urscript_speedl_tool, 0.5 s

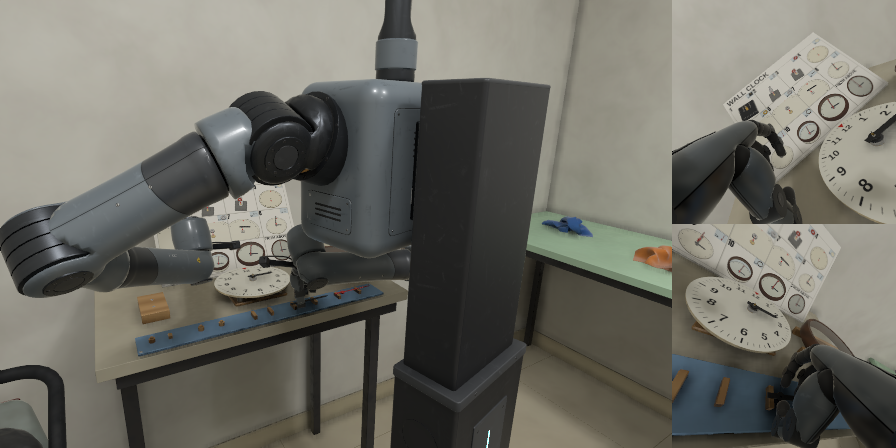R -81 466 923, 0 100 4, -5 -4 100, 7, tips 17 30 108, 25 63 109, 6 44 75, -13 40 66. L -338 394 959, -14 92 36, 35 39 -85, 26, tips 17 -17 108, 27 -75 109, 6 -43 74, -13 -40 67. Base. Camera 483, 0 27 96, 100 -1 0

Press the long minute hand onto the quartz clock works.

speedl(in_tool([0.001, -0.001, 0.003, 0.00, -0.01, 0.00]), a=5) # right
rq_move(254) # right
set_thumb([0.000, 0.006, 0.000]) # right
set_index([-0.003, -0.015, 0.000]) # right
set_middle([0.000, 0.000, 0.000]) # right
set_ring([0.000, 0.000, 0.000]) # right
speedl(in_tool([0.000, 0.000, 0.000, 0.00, 0.00, 0.00]), a=5) # left
rq_move(185) # left
set_thumb([0.000, 0.000, 0.000]) # left
set_index([0.000, 0.000, 0.000]) # left
set_middle([0.000, 0.000, 0.000]) # left
set_ring([0.000, 0.000, 0.000]) # left
set_base([0.000, 0.000, 0.000])
